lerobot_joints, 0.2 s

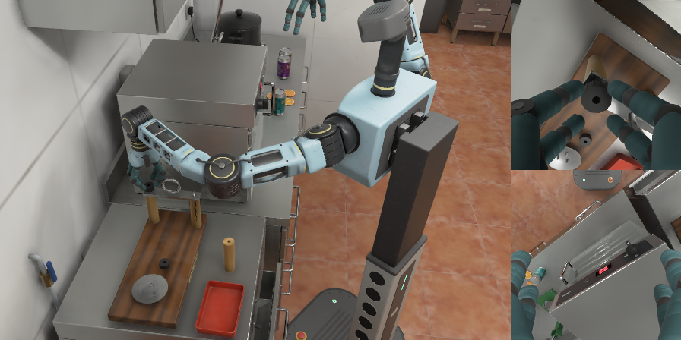R joints 157 4 -111 57 -25 115 146, 349 -14 594, 0 0 -100, 0 100 0, 112, tips 19 -66 131, 19 66 131, -19 66 131, -19 -66 131. L joints 67 63 -52 67 -106 101 -114, 510 506 200, -1 0 -100, -39 -92 1, 20, tips 19 18 131, 19 -18 131, -19 -18 131, -19 18 131. Torso joints 864. Base. Camera -480 1130 1178, 51 -58 -64, -74 -67 1
{"right_j1.pos": 157.2, "right_j2.pos": 3.6, "right_j3.pos": -111.4, "right_j4.pos": 56.9, "right_j5.pos": -25.0, "right_j6.pos": 115.3, "right_j7.pos": 145.6, "right_grip.pos": 100, "right_thumb_x.pos": 18.6, "right_thumb_y.pos": -65.8, "right_thumb_z.pos": 131.2, "right_index_x.pos": 18.6, "right_index_y.pos": 65.7, "right_index_z.pos": 131.2, "right_middle_x.pos": -18.6, "right_middle_y.pos": 65.7, "right_middle_z.pos": 131.2, "right_ring_x.pos": -18.6, "right_ring_y.pos": -65.7, "right_ring_z.pos": 131.2, "left_j1.pos": 66.9, "left_j2.pos": 63.2, "left_j3.pos": -52.5, "left_j4.pos": 66.8, "left_j5.pos": -106.1, "left_j6.pos": 101.2, "left_j7.pos": -114.2, "left_grip.pos": 18, "left_thumb_x.pos": 18.6, "left_thumb_y.pos": 17.9, "left_thumb_z.pos": 130.9, "left_index_x.pos": 18.6, "left_index_y.pos": -18.2, "left_index_z.pos": 130.9, "left_middle_x.pos": -18.6, "left_middle_y.pos": -18.4, "left_middle_z.pos": 130.8, "left_ring_x.pos": -18.6, "left_ring_y.pos": 18.2, "left_ring_z.pos": 131.2, "t1.pos": 864.3, "forward.pos": 0.0, "left.pos": 0.0, "turn_left.pos": 0.0}

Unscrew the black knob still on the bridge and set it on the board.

{"right_j1.pos": 157.2, "right_j2.pos": 3.5, "right_j3.pos": -111.4, "right_j4.pos": 56.9, "right_j5.pos": -25.0, "right_j6.pos": 115.3, "right_j7.pos": 145.6, "right_grip.pos": 100, "right_thumb_x.pos": 18.6, "right_thumb_y.pos": -65.8, "right_thumb_z.pos": 131.2, "right_index_x.pos": 18.6, "right_index_y.pos": 65.7, "right_index_z.pos": 131.2, "right_middle_x.pos": -18.6, "right_middle_y.pos": 65.7, "right_middle_z.pos": 131.2, "right_ring_x.pos": -18.6, "right_ring_y.pos": -65.7, "right_ring_z.pos": 131.2, "left_j1.pos": 67.2, "left_j2.pos": 63.5, "left_j3.pos": -54.3, "left_j4.pos": 66.8, "left_j5.pos": -105.1, "left_j6.pos": 99.9, "left_j7.pos": -146.1, "left_grip.pos": 18, "left_thumb_x.pos": 18.5, "left_thumb_y.pos": 18.4, "left_thumb_z.pos": 130.9, "left_index_x.pos": 18.6, "left_index_y.pos": -18.9, "left_index_z.pos": 131.0, "left_middle_x.pos": -18.6, "left_middle_y.pos": -18.9, "left_middle_z.pos": 131.3, "left_ring_x.pos": -18.6, "left_ring_y.pos": 18.9, "left_ring_z.pos": 131.3, "t1.pos": 864.3, "forward.pos": -0.2, "left.pos": 0.0, "turn_left.pos": 0.0}
